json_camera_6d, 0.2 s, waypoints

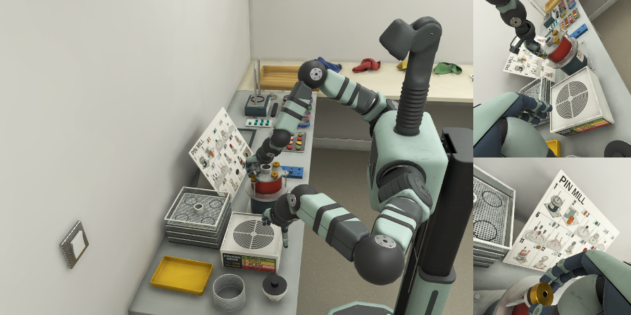R 66 72 1527, 6 83 56, -57 -43 70, 23, tips 12 19 105, 20 55 106, 5 55 105, -8 34 55. L 121 217 1159, 5 83 55, 31 51 -80, 81, tips 13 11 103, 18 -89 104, 3 -90 105, -11 -90 102. Base. Camera 1118, -5 -83 -55
{"right": {"position": [0.066, 0.072, 1.527], "rotation": [-0.823, 0.356, -0.443, -0.566, -0.434, 0.701], "gripper": 0.023, "thumb": [0.012, 0.019, 0.105], "index": [0.020, 0.055, 0.106], "middle": [0.005, 0.055, 0.105], "ring": [-0.008, 0.034, 0.055]}, "left": {"position": [0.121, 0.217, 1.159], "rotation": [0.950, -0.210, 0.231, 0.308, 0.510, -0.803], "gripper": 0.081, "thumb": [0.013, 0.011, 0.103], "index": [0.018, -0.089, 0.104], "middle": [0.003, -0.090, 0.105], "ring": [-0.011, -0.090, 0.102]}, "base": [0.000, 0.000, 0.000]}

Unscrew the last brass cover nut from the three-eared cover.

{"right": {"position": [0.067, 0.072, 1.528], "rotation": [-0.797, 0.376, -0.473, -0.601, -0.418, 0.681], "gripper": 0.021, "thumb": [0.013, 0.019, 0.105], "index": [0.020, 0.055, 0.106], "middle": [0.005, 0.050, 0.105], "ring": [-0.008, 0.034, 0.055]}, "left": {"position": [0.121, 0.217, 1.159], "rotation": [0.950, -0.210, 0.231, 0.308, 0.509, -0.804], "gripper": 0.081, "thumb": [0.013, 0.010, 0.103], "index": [0.018, -0.090, 0.104], "middle": [0.003, -0.090, 0.105], "ring": [-0.011, -0.090, 0.102]}, "base": [0.000, 0.000, 0.000]}
